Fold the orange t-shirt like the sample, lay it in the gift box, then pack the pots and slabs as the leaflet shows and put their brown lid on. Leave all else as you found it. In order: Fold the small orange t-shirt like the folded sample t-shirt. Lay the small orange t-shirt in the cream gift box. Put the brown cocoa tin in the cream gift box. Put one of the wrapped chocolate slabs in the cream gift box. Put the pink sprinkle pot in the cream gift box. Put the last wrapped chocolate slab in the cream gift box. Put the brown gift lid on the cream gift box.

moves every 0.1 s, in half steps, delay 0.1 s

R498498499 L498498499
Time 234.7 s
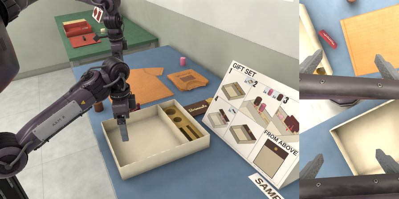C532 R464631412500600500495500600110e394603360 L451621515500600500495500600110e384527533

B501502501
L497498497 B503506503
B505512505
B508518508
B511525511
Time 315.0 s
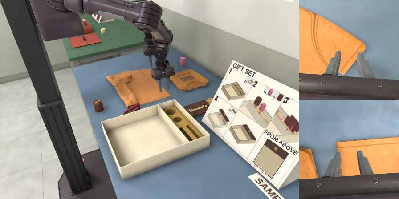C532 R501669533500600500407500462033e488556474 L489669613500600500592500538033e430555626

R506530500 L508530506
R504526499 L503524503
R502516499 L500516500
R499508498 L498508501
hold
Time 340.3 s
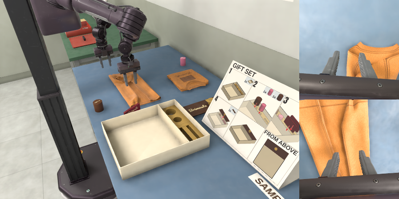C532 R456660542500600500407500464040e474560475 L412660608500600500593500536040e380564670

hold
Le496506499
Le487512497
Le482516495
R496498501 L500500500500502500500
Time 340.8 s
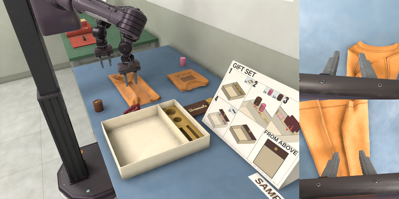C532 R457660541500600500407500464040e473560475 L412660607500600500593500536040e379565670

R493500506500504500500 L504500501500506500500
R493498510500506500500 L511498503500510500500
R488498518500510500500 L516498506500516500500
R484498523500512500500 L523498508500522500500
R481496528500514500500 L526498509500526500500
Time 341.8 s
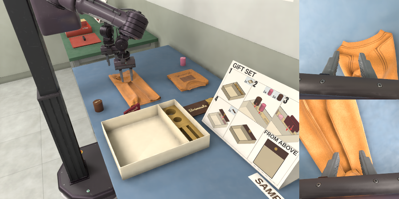C532 R450659553500600500401500485040e474565486 L423660611500600500600500499040e383565669

R480498531500516500500 L525498508500528500500
R480498531502516499500e500506535 L525498508500528500500e522490498
R480498531502516499500e506496542 L525498508500530500500
R480498531500518500500e505494546 L522498506500530500500
R480498531500518500500e502496543 L520498505500530500500
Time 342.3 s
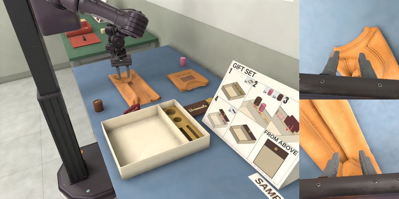C532 R444659563500600500400500502040e474567500 L431659614499600500595501468040e389563668

R480498531500516500500e500492546 L520498505499530498500
R479498529500516500500e500492546 L519500503500530500500
R480498531500516500500e497496542 L518498503502530499500
R479498529500516500500e495494543 L518498503502530499500
R481498530500516500500e495490543 L517498501500528500500
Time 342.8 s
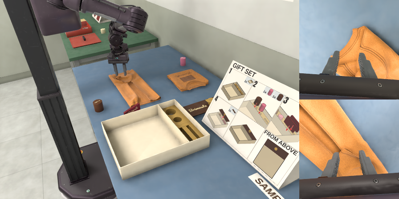C532 R439659571500600500401500517040e474566509 L436659615500600500583500445040e392561667

R480500531500518500500e492500538 L513498501500528500500
R480500531500518500500e491502534 L513498503500530500500
R480498531502516499500e492494538 L513498501500530500500
R480498531502514499500e491488542 L512498499500530500500
R478500533500514500500 L512500499502530499500
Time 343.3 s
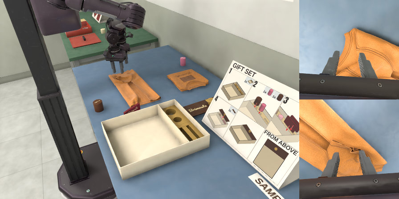C532 R434659581500600500406500534040e471565523 L441659616500600500562500422040e395560666

R476500534500514500500 L513500501502528499500
R477500536500514500500 L512500499500528500500
R477500536500514500500 L512500497500530500500
R475502536502514499500 L512502497500530500500
R475504536502514499500 L512502497500530500500
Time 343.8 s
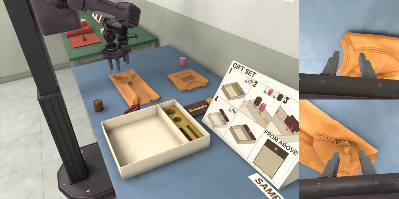C532 R428659591500600500411500545040e466567531 L444660616500600500540500409040e398559665

R478504533500516500500 L510502497500530500500
R480504531500516500500 L508504498500530500500
R481506528500514500500 L505504496500528500500
R484508523502514499500 L505504496500528500500
R486508518502514499500 L505506496500530500500
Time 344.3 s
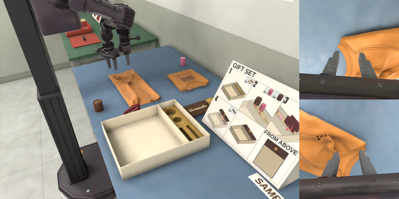C532 R422661601500600500419501558040e458570540 L447661616500600500510500401040e401558664

R489512513500512500500 L503512497500526500500
R494522510500508500500 L501520498500518500500e498516494
R495530505502504499500 L498528499500510500500e492528492
R498532501502502499500 L498532499e491530490
R499526498 L499528498e495522491
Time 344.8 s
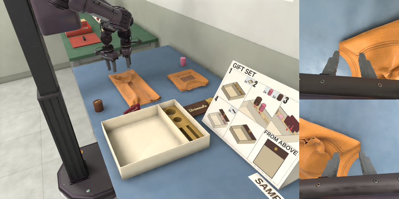C532 R421667603500600500423500564040e454572542 L447667616499600500495500400040e401561663

R499514496 L499514496501500498500
hold
R499498498 L498498499500500500500
hold
L499498498
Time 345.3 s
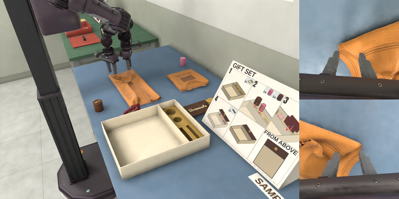C532 R421670603500600500423500564040e453574542 L447670616500600500495500400040e400564662

hold
hold
R499498496 L501498496
R498498494 L500498494
hold
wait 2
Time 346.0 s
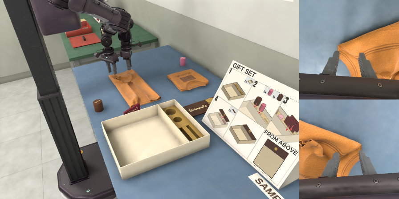C532 R421670603500600500423500564040e453574542 L447670616500600500495500400040e401564661

R499504498 L499502498
R499516498 L499514498
R499524498499500502500 L497524497
R499526498 L498526499
R497522497 L499524498
R497514497 L499520498
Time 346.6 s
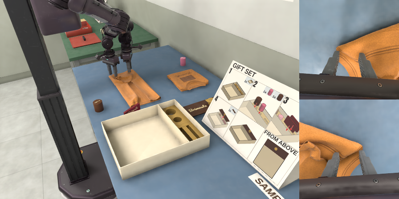C532 R421675603499600499423500564040e451576543 L447675616500600500495500400040e401567659

L499516498
L498512499
R499500498 L498508499
R499502498 L498506499
hold
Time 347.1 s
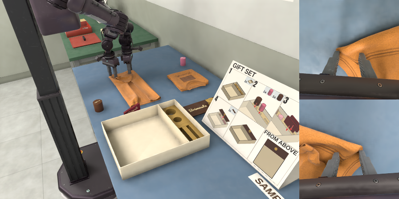C532 R421676603500600499423500564040e450576543 L447677616500600499495499400040e401567659

R499502498 L498504499
hold
hold
R499502498502500499495 L498504499502500499496
hold
hold
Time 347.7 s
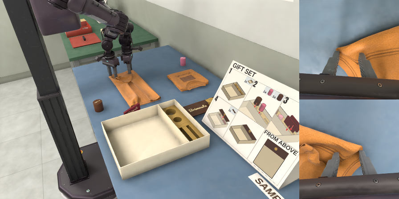C532 R421676603500600500423500564038e450576543 L447677616500600500495500400040e401567659

hold
hold
hold
R499504498500500500496 L498506499502500499496
hold
R499502496 L498504501
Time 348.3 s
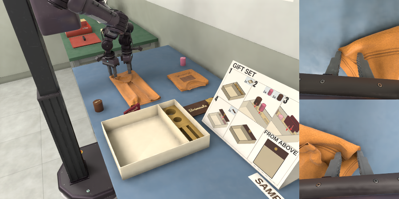C532 R421676603500600499423501564032e450576543 L447677615501600499495500400032e401567659

hold
R499504498501500502496 L498506501502500501496
hold
R497502497
hold
R499504498500502500495 L499504502502498499495
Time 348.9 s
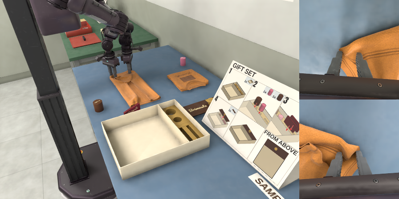C532 R421676603500600500423500564028e450576543 L447677615500600500495500400028e401567659

hold
R497504497501500502500
hold
R498504499501500502496 L498506501502500499496
hold
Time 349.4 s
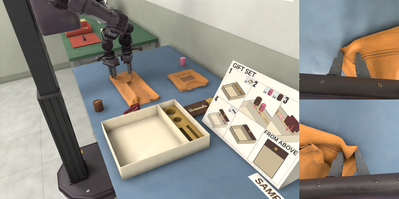C532 R421676603500600499423500564020e450576543 L447677615500600500495500400020e401567659

hold
hold
R497506497502500499495 L499504502502500501495
L499506502
R497504497501500502500 L499506502
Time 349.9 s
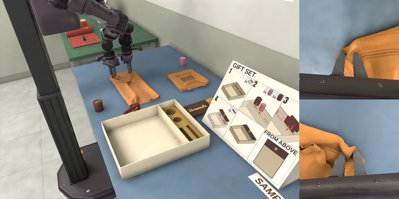C532 R421676603501600500423501564016e450576543 L447677615500600500495500400016e401567659

hold
R497506497501500502496 L499506502502500499496
hold
R497504497 L499506502502498499500
hold
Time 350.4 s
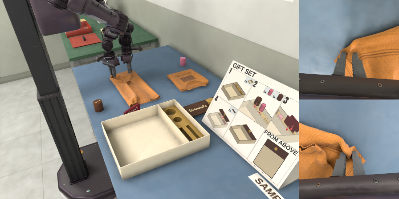C532 R421676603500600500423500564012e450576543 L447677615500600500494500400012e401567659

R497504497501500502496 L499504502502500499497
L499506502502500499505
hold
L499504502502498499490
R499500498500500500500 L499500498500500500500
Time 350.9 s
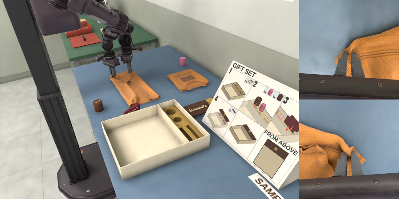C532 R421676603500600500423500564008e450576542 L447677615500600500495500400003e401567659

L499500498500502500507
hold
L499500498
hold
R499500496500500500495 L499502498500498500495
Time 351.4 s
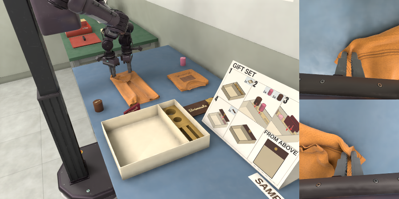C532 R421676604500600500423500564007e451576543 L447676615500600499494499400008e401567659

R499502496
L499502498
L499504498
R499504496
L500504500502500499500
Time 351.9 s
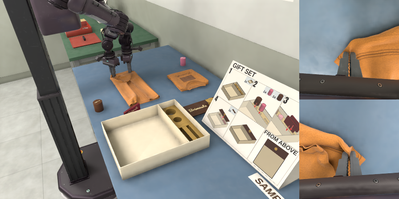C532 R421676603500600500423500564004e450576543 L447677615500600499495499400002e401567659

hold
hold
L500504500500500500490
hold
L500504500502500499500
R499504496
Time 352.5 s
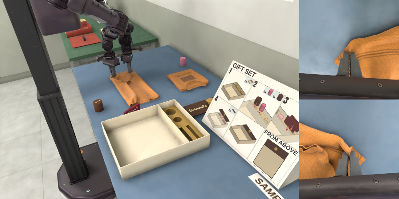C532 R421676604500600500423500564004e450576543 L447677615500600499494499400002e401567659

hold
hold
R499500496 L499500498
R499494496 L499494498
R498486494 L501484498
R500478492 L503476495502498499500
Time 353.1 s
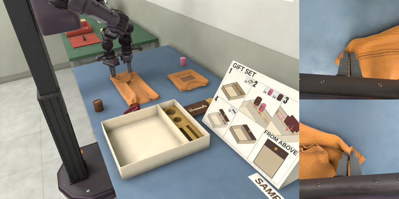C532 R421675603500600500423500564004e451576542 L447675615500600500495500400002e401567660

R500474492 L502472491e498500501
R499472490502500501500 L501470489
R501472489 L500472492502500501500
R504472491502500501500 L502472491
R504472491 L504472491502500501500
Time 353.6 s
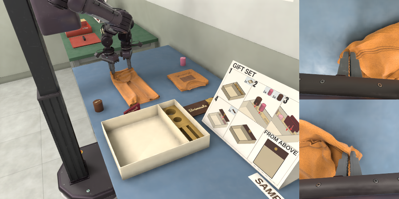C532 R422668602499600501423499564004e455574540 L448669613500600501495501400002e401566660

R504472491502500499500 L503472489
R503474489504500499500 L503474489502500501500
R503476487 L503476489
R501482489 L503480489502500501500
R500488494 L502486491
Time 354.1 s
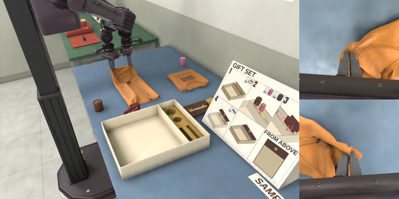C532 R423662599500600504423497564004e459572536 L449662611499600503495502400002e404564660

R499494496
hold
hold
hold
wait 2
R499498496
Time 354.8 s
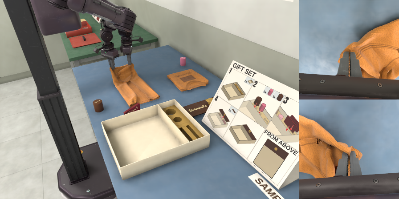C532 R423661599500600503423498564004e460572536 L449661611498600503496503400002e405564659

hold
R499500496
hold
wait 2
R501490496502498499500 L499490496502500499500
R502478493504498501500 L502478491
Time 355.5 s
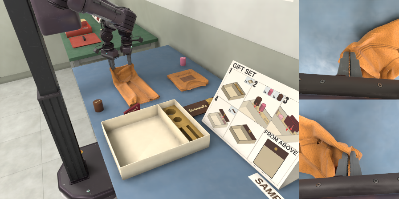C532 R423660598500600504423497564004e460572535 L449660611498600503496503400002e405563659

R504466486504500501500e521484486 L504468484504500501500e525480493
R505460482506500500500e526478482 L505460480507502502500e537468490
R509456479506500500500e530470481 L509456479507502502500e542462486
R509456479506500500500e533464483 L508456477505500503500e541460484
R510458476506500498500e529466479 L508456475505500503500e542460480
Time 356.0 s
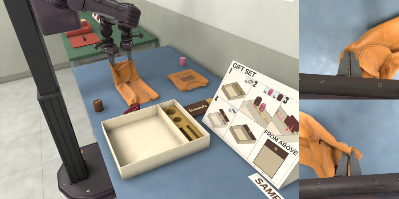C532 R425651595499600509423494564004e466567531 L451651607498600507495507400002e411557657

R509460473506500498500e530464475 L509458473507500502500e542460474
R508462471506500500500e530458473 L510462470507500502500e544462471
R510466470504500501500e527466470 L510466470505500503500e541462470
R510472476504500501500 L508472475505500503500e532468472
R505480482 L506482484e521478480
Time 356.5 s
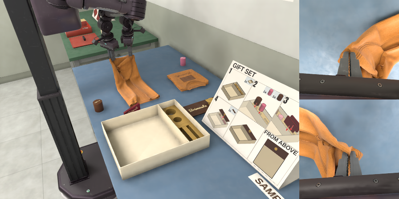C532 R428640587500599515423490563004e475557523 L454640599495599513495512401002e424545649

L502490491e511488489
R499498498 Le505496495
hold
hold
L499500498
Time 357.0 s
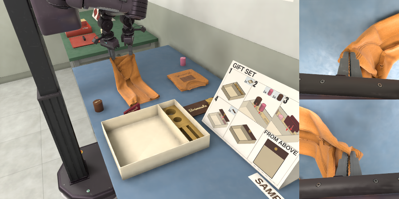C532 R429639587500599515423490563004e475556522 L455639598495599513495513401002e425543648

hold
hold
B500497500
B500488500
B501476500
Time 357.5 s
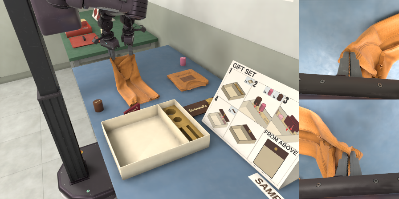C532 R429639586500599515423491563004e475556521 L455639597495599513495512401002e425543647

B502464500
B502454500
R503498489502500501500 B502446501
B502443501
B502442500
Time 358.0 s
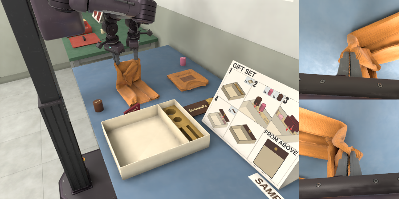C532 R439639564499599515423490563004e484556501 L465639575495599513495513401002e434543628

B501445500
B501451501
B501460501
B501470500
R495500505 B501482500
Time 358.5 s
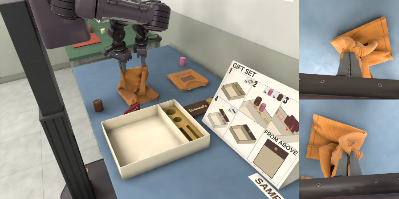C532 R450639539499599516423489563004e496556476 L476639551495599513495513401002e445543603

hold
hold
hold
hold
hold
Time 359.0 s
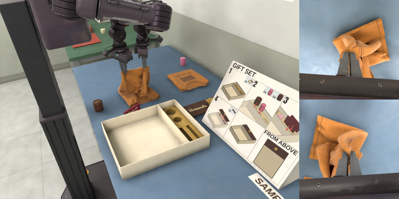C532 R450639538500599515423490563004e497556473 L476639550495599513495512401002e447543599

hold
hold
hold
hold
hold
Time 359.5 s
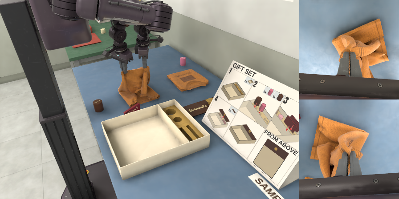C532 R451639537499599515423490563004e498556472 L477639549495599513495513401002e447543599

hold
R499500496 L499500496
R502504493502500499500 L502504491502500501500
R503512489504500501500 L504512486e518494476
R507520481506500500500 L507520481505500503500e527488463
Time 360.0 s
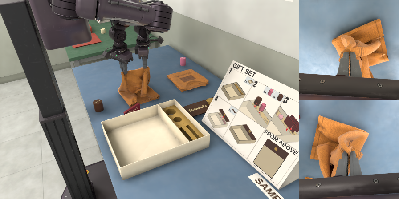C532 R451640537499599516423489563004e498557472 L477640548494599514495513401002e447544598

R510528476508500500500 L511526478509500502500e533490449
R511534474510502499500 L509534474509500504500e535498438
R509538473510502499500 L511536474509500504500e532502435
R509538474510500499500 L510538476509500502500e527508434
R508540477511500501500 L508540477507500502500e521514440
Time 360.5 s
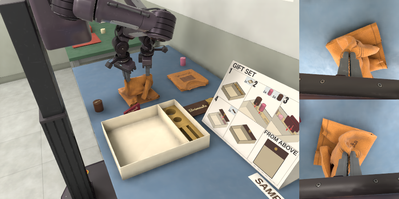C532 R454649531500597524424485563004e499560460 L480649542491597521495521402002e456542584

R507540481511502501500 L507540479507500502500e515526442
R505542482510502499500 L507542481509500502500
R508540483508500500500 L508540483509500502500
R506538484508500500500 L504536484507500502500e500540454
R503528489506500500500 L501528489
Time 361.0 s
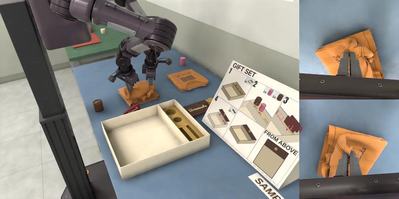C532 R457660525500595532424479562004e498564447 L483661537488595528494528404002e459549568

R500518494504500501500 L500520494502500501500
R499510498
hold
hold
hold
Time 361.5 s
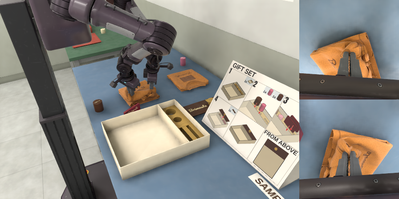C532 R457664524500594535424477561004e497565443 L483664535487595530494529405002e459554563

hold
L496500501
R497498503
R495498505 L495502504
L495502505
L495500504
hold
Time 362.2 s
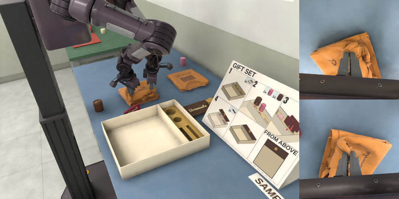C532 R457664524500594535424477561004e497566443 L483665536487595530494529405002e459554563

hold
R497492503 L497492503
R496484507498500499500 L495484505499500498500
R493476512496500499500e505490524 L494474510497500497500
R488472516494500500500 L494468514495502497500
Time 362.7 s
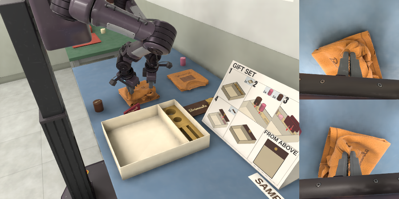C532 R457662525500594534424478562004e497565444 L482663536488595529494529404002e459553565

R487466520494498500500 L490464517493500498500
R488462522492498500500 L487460520493500498500
R486460525492500500500 L488458522495500497500
R485462527491500498500 L488462524495500497500
R485464527491498498500 L488462524493500498500
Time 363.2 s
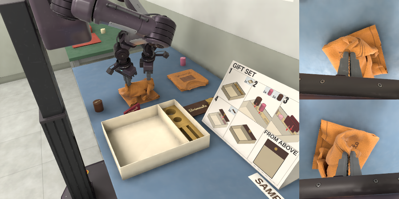C532 R453651532500596527424483563004e498563457 L480651542491597523494523403002e457544580

R485466527494498500500e499484554 L486464525493500498500
R483464530494500500500e497484555 L483466528496500499500
R484464532492500500500 L483466530496500499500
R482466532492500500500 L484466532493500498500
R480470533494500500500 L483468534493500498500
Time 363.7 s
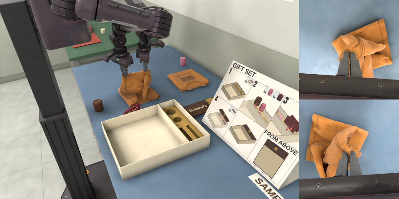C532 R450643539500598520424487563004e497561469 L477643549493598518495518402002e453538591

R481472535494498500500 L481472535495500497500
R481474536494498500500e487474556 L481474535495500497500
R479478537494500500500e483472559 L480478539495500497500
R478482541494500500500 L478482541496500499500
R478484546494500500500 L476484546496500499500
